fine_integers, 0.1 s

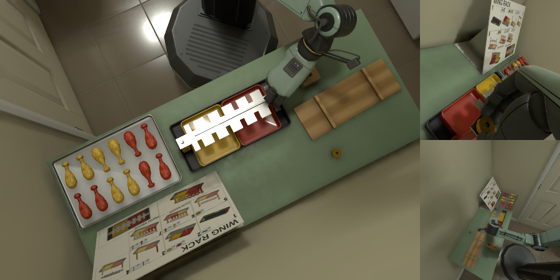R 418 301 1015, 0 -1 -100, 88 -48 0, 22, tips 19 36 149, 31 77 150, 8 76 150, -14 51 67. Base. Camera 720 199 2028, -11 -5 -99, -31 95 -1
41839,30136,101539,26934,16058,-8,2198,1883,3554,14856,3054,7710,14972,836,7613,14977,-1422,5141,6713,0,0,0

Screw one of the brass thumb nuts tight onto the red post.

41897,30269,101644,26458,16908,7,2222,1830,3500,14856,3057,7763,15026,837,7714,14980,-1422,5187,6801,-4,0,4
